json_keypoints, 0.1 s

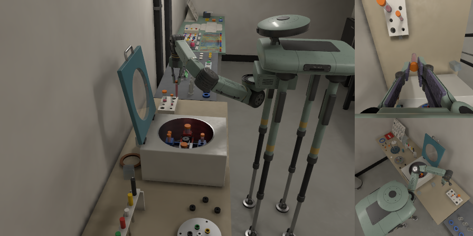R 668 -101 303, 1 0 -100, -100 9 -1, 18. Base. Camera 447 1542 1036, 11 -85 -52, -99 -13 0
{"arm": {"points": [666.5, -100.9, 423.0, 686.9, -102.7, 303.3, 649.2, -99.3, 302.8]}, "base": [0.0, 0.0, 0.000]}

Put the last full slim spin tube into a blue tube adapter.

{"arm": {"points": [643.6, -49.6, 430.4, 658.2, -50.8, 310.5, 630.2, -47.9, 310.3]}}
